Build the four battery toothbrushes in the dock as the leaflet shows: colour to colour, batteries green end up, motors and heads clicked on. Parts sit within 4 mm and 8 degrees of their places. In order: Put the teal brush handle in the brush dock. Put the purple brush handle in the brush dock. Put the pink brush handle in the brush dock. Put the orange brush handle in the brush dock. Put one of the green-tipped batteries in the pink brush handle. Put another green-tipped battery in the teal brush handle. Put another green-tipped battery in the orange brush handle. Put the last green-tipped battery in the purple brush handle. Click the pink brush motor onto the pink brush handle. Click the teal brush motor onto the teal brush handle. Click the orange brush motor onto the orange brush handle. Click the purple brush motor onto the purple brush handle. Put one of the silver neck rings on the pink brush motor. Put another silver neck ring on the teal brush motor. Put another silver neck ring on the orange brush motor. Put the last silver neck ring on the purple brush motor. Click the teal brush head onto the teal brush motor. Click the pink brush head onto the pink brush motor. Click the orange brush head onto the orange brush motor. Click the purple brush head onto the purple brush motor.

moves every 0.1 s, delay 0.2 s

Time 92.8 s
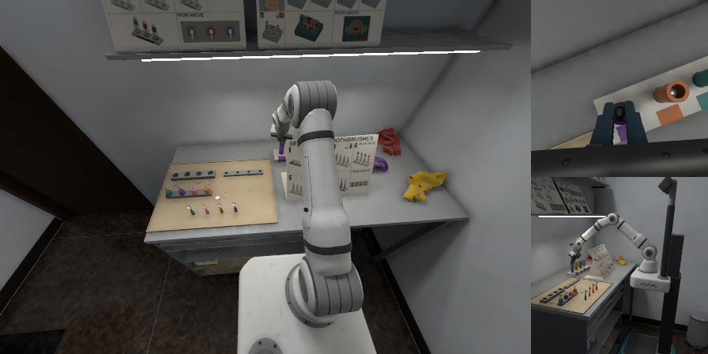C550 R527660445510590543597500477013e527553345

hold
hold
hold
hold
hold
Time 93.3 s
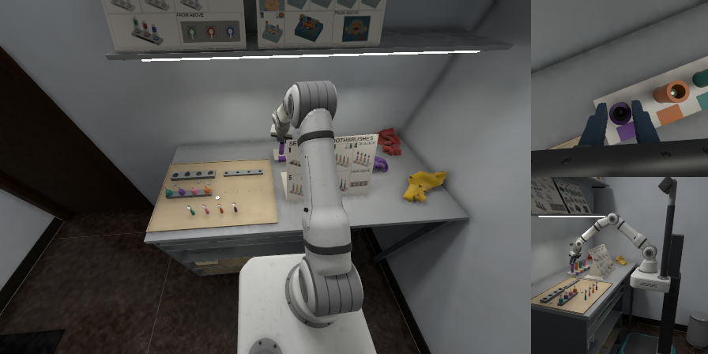C550 R527660445510590543597500477030e527553345

R499488498
R495478496500499500500
R485479490
R473488483500498500503
R462496478499497500500
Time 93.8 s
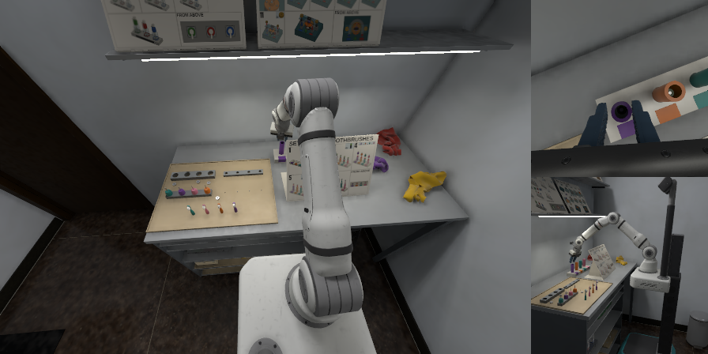C550 R525654444510590543597500477030e526549342

R457503473499496500504
R455506471499496500500
R454506472500496500500
R454506472499495500500
R454506471499495500503
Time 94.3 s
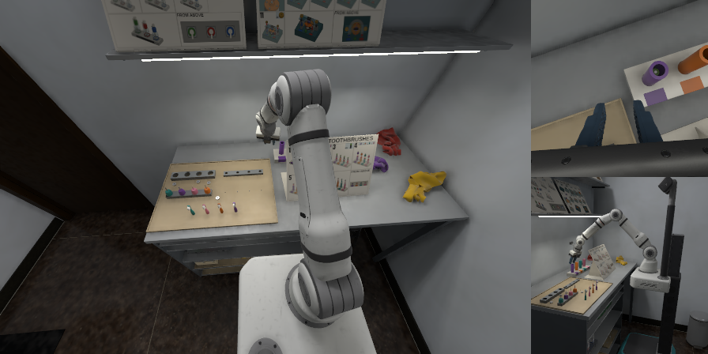C550 R503654431507590543599500483034e516544335

R454506471499495500500
R454506471499495501500
R454506471499495501500
R454506472499495500503
R454507471499495500500
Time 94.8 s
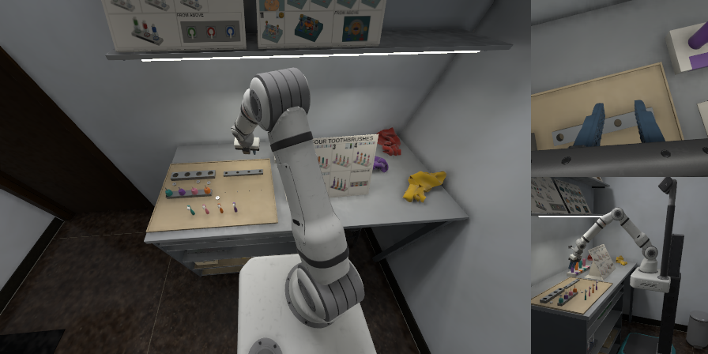C550 R478657416503591542600500493037e504542328

R454507471499494500500
R454506471499494501500
R454506472499495501503
R454506472500495500500
R454506471500494500500
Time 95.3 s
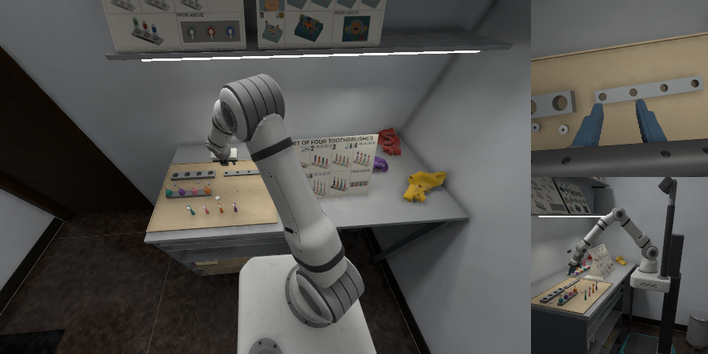C550 R452661400499591541600500503043e491544322

R454506471499494500500
R455506472499495500503
R455506472499495500500
R458506473499495501500
R467504479499496501500
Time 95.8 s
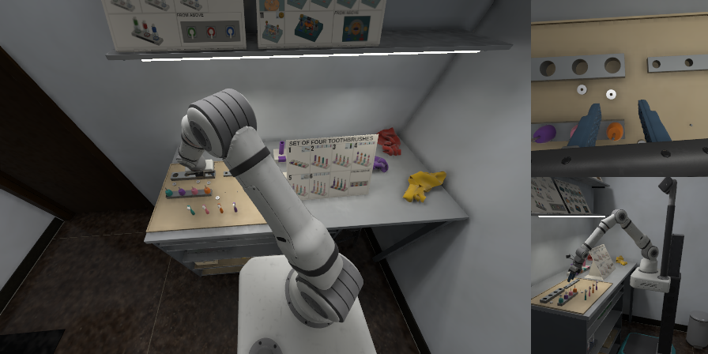C550 R427665385495592540599499513046e478548315

R478503486
R489501493500499500500
R497500498
hold
hold
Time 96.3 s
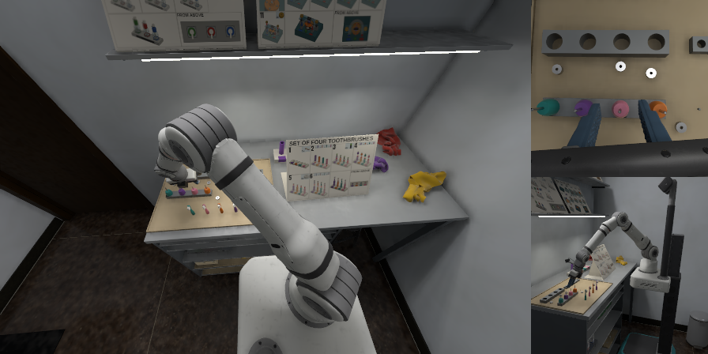C550 R414666377493592539598500517046e473551312

hold
hold
R500510500
R500522500
R500529500
R500529500
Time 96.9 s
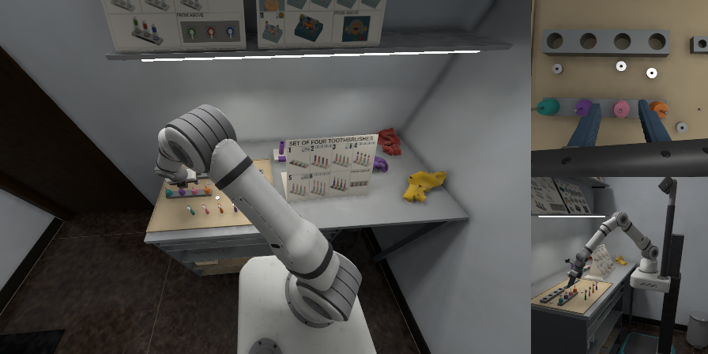C550 R414669377493592539598500518046e471553314

R500523500
R500515500
R500507500
hold
hold
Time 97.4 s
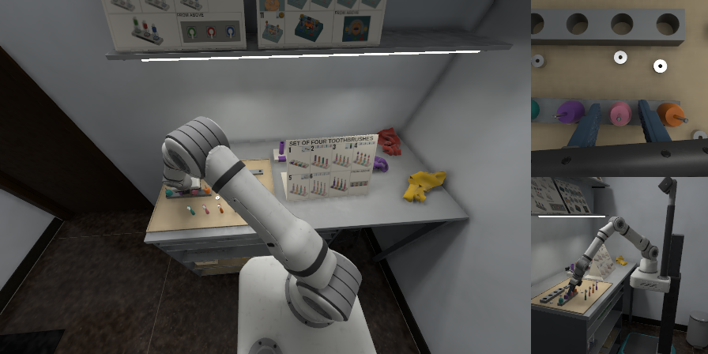C550 R414681377493592539598500518046e468560316

R500499500500500500460
R500499500500500500460
R500500500500500500460
R500500500500500500467
hold
